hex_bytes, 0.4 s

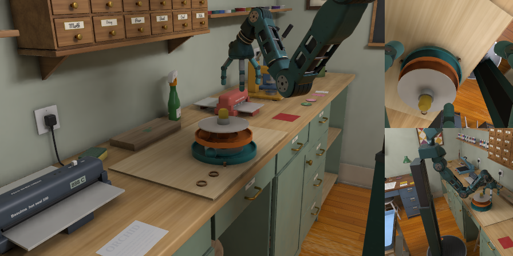R 171 279 1301, 0 100 0, 82 0 -57, 130, tips 0 -73 153, 63 37 152, -63 37 152. Base. Camera 502, -1 33 95, 100 4 0

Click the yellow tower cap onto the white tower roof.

done
